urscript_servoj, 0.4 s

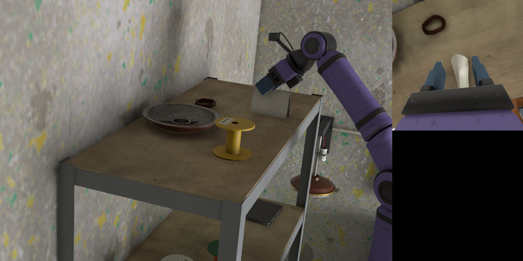R joints 63 -13 34 60 19 86 169, 619 -134 479, 69 -13 -71, -17 -98 0, 56. Camera 253 1443 881, 32 -89 -32, -93 -36 7
servoj([1.1027, -0.2259, 0.5870, 1.0552, 0.3347, 1.5000, 2.9514])
rq_move(103)

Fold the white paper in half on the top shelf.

servoj([1.1040, -0.2037, 0.6289, 1.0645, 0.3052, 1.4628, 2.9704])
